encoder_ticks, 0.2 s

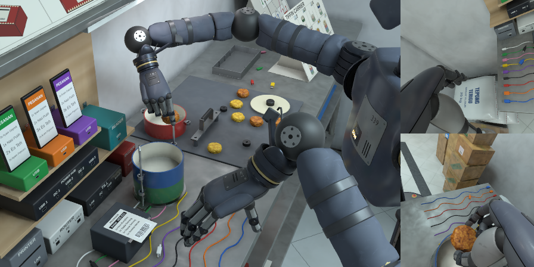R joints 97 43 -101 59 137 -96 -77, 547 -278 260, -25 -4 -97, -16 99 0, 29, tips 14 16 124, 15 76 125, 6 44 68, -10 41 61, -21 40 55. L joints 75 61 -42 124 71 -102 50, 475 270 374, 0 0 -100, -100 0 0, 96, tips 15 12 123, 21 -106 124, 4 -106 125, -13 -107 122, -28 -104 102. Torso joints 788. Base. Camera 575 861 973, -8 -82 -56, -100 8 2
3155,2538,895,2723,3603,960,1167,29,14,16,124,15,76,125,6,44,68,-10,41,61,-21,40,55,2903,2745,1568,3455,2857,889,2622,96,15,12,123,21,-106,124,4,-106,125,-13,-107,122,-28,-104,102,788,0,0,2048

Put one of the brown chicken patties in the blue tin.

3120,2538,900,2725,3590,985,1150,14,14,20,124,15,72,125,6,44,68,-10,41,61,-21,40,56,2903,2745,1567,3454,2857,889,2622,96,15,12,123,21,-106,124,4,-106,125,-13,-107,122,-28,-104,102,788,0,0,2048
